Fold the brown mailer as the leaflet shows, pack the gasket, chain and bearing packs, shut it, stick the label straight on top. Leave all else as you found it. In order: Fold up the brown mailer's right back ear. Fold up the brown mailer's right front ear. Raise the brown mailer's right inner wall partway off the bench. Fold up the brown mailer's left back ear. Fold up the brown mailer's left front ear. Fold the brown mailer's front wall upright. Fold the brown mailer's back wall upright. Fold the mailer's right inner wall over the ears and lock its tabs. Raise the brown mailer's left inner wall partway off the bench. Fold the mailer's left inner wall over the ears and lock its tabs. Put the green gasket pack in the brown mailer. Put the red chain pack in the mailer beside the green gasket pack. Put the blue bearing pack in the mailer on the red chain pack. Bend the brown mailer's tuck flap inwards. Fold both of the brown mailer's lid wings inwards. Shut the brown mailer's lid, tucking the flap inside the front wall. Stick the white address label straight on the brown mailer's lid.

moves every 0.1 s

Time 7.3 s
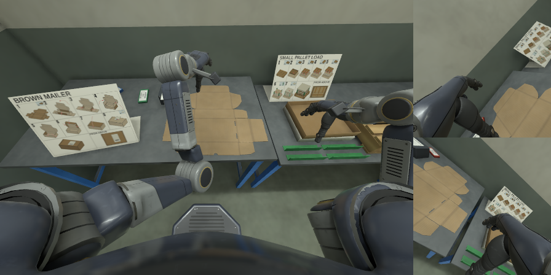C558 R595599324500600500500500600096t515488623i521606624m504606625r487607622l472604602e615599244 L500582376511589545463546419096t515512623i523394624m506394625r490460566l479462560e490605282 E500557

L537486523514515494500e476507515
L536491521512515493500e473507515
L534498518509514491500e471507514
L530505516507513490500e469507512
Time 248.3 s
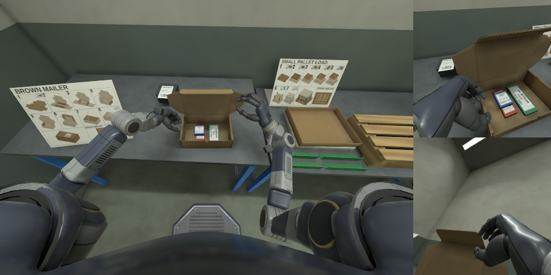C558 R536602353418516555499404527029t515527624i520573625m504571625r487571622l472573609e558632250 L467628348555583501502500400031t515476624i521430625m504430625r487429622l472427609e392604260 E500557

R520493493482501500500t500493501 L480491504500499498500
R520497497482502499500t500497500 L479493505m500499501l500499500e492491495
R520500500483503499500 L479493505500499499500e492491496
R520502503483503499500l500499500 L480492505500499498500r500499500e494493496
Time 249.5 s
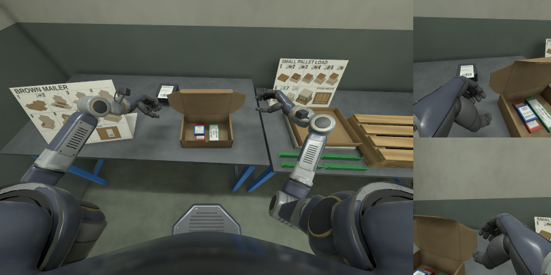C558 R558606361427558536503450587033t515523624i521572625m504571625r487571622l473574609e567629259 L444618359561579504506501400033t515478624i521429625m504429626r487428622l472426609e386596259 E500557

R502505518483503496500t500503500 L499492520501499498500
R500505520483503496500t500499500i500499500l500499500 L500492520502499498500i500501500m500501500l500501500
R499505520483503496500t500502500m500499500 L501492519
R498505521483503496500t500499500i500501500m500501500r500499500l500499500e518482528 L501492519501499499500e502492518
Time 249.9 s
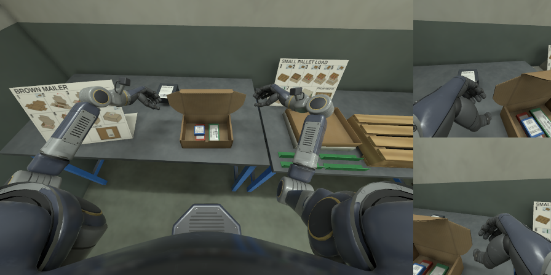C558 R558610370432571520505478597030t515525624i521571625m504570625r487571622l473573609e574624271 L444614369563577506507502400032t515477624i521430625m504430626r487429622l472427609e387594267 E500557

R498505521483503496500t500503500i500499500m500499500 L502493520501498499500e503492518
R499504519484503496500t500498500 L502493519502498499500e504494516
R499502511490502498500m500499500 L501496511501499499500
R500500503 L500498502
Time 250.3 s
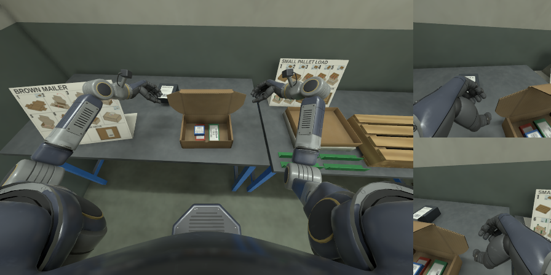C558 R557612376436576507508497600031t515524624i520570625m504570625r487570622l473573609e580616281 L445612376564576508509503400032t515477624i521430625m504430626r487429622l472427609e388591272 E500557

hold
hold
hold
hold
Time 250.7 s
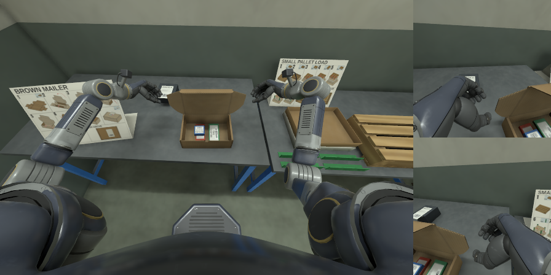C558 R557612377436576508508497600031t515523624i520570625m504570625r487570622l473573609e580616281 L444612376564576509509503401032t515477624i521430625m504430626r487429622l472427609e388591273 E500557

hold
L501501499
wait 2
L500499499
hold
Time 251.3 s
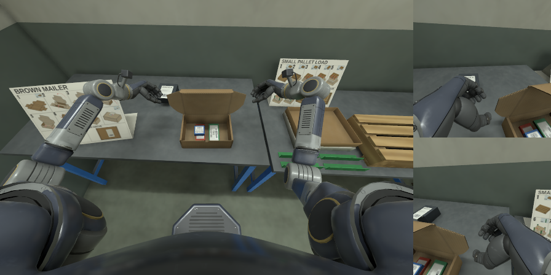C558 R557612377436576508508497600031t515523624i520570625m504570625r487570622l473573609e580616281 L445612376564576509509503401032t515477624i521430625m504430626r487429622l472427609e388591273 E500557

R493500500t500501500i500501500r500498500l500498500 L507499500t501498500i500502500m500501500r500502500l500502500
R479500501498500500500t500507499i500498500m500499500 L521499503498501500500t501492499i500505499m500503499
R472499501t500504500i501497500m500497500r500497500l500497500 L528499503t500499500i500501500m500501500r500504500l500503500
R474499501499501500500 L527500502499500500500t500495499i500503499m500503499
